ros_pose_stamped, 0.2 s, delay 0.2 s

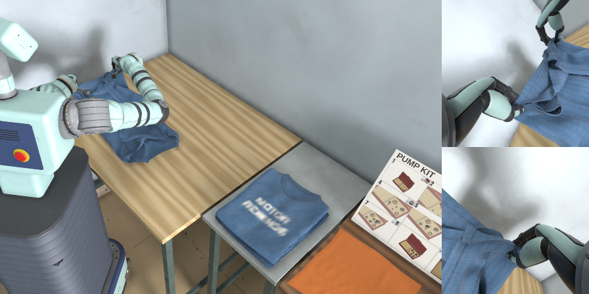R 638 -104 152, 30 25 -92, 70 60 39, 0, tips 14 36 102, 18 48 105, 3 47 104. L 475 25 152, 36 13 -92, -86 -32 -39, 0, tips 14 -34 103, 18 -46 105, 4 -46 104. Base. Camera -831 -698 1174, 72 5 -69, 12 -99 5
right_pose: {position: {x: 0.6379, y: -0.1042, z: 0.1523}, orientation: {x: 0.409, y: 0.891, z: 0.179, w: 0.086}}
right_gripper: {position: 0.0000}
right_thumb: {thumb_x: 0.0140, thumb_y: 0.0363, thumb_z: 0.1022}
right_index: {index_x: 0.0180, index_y: 0.0479, index_z: 0.1049}
right_middle: {middle_x: 0.0029, middle_y: 0.0470, middle_z: 0.1039}
left_pose: {position: {x: 0.4748, y: 0.0255, z: 0.1518}, orientation: {x: -0.806, y: 0.559, z: -0.113, w: 0.161}}
left_gripper: {position: 0.0000}
left_thumb: {thumb_x: 0.0136, thumb_y: -0.0342, thumb_z: 0.1031}
left_index: {index_x: 0.0180, index_y: -0.0463, index_z: 0.1049}
left_middle: {middle_x: 0.0038, middle_y: -0.0460, middle_z: 0.1037}
base: {forward: 0.0000, left: 0.0000, turn_left: 0.000}

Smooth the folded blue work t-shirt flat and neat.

right_pose: {position: {x: 0.6335, y: -0.1166, z: 0.1861}, orientation: {x: 0.406, y: 0.881, z: 0.220, w: 0.101}}
right_thumb: {thumb_x: 0.0147, thumb_y: 0.0489, thumb_z: 0.0968}
right_index: {index_x: 0.0170, index_y: 0.0360, index_z: 0.0998}
right_middle: {middle_x: 0.0033, middle_y: 0.0426, middle_z: 0.1018}
left_pose: {position: {x: 0.4700, y: 0.0135, z: 0.1862}, orientation: {x: -0.797, y: 0.553, z: -0.140, w: 0.199}}
left_thumb: {thumb_x: 0.0151, thumb_y: -0.0498, thumb_z: 0.0961}
left_index: {index_x: 0.0168, index_y: -0.0342, index_z: 0.0997}
left_middle: {middle_x: 0.0039, middle_y: -0.0422, middle_z: 0.1019}
base: {forward: 0.0001, left: 0.0001, turn_left: 0.000}
